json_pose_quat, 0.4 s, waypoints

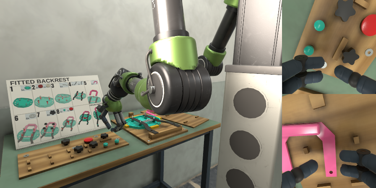R 577 -256 38, -1 10 -100, 1 -100 -10, 30, tips 0 -24 129, 12 23 131, -12 23 131. L 378 199 58, 6 2 -100, 93 35 6, 14, tips 0 16 130, 12 -15 130, -12 -15 130. Base. Camera -286 511 355, 81 -56 -19, -57 -82 0
{"right": {"position": [0.577, -0.256, 0.038], "rotation": [0.048, -0.999, -0.004, 0.004], "gripper": 0.030, "thumb": [0.000, -0.024, 0.129], "index": [0.012, 0.023, 0.131], "middle": [-0.012, 0.023, 0.131]}, "left": {"position": [0.378, 0.199, 0.058], "rotation": [0.018, 0.570, 0.821, 0.025], "gripper": 0.014, "thumb": [0.000, 0.016, 0.130], "index": [0.012, -0.015, 0.130], "middle": [-0.012, -0.015, 0.130]}, "base": [0.000, 0.000, 0.000]}

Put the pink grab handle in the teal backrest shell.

{"right": {"position": [0.575, -0.256, 0.009], "rotation": [0.045, -0.999, 0.000, 0.001]}, "left": {"position": [0.379, 0.199, 0.058], "thumb": [0.000, 0.016, 0.129]}}
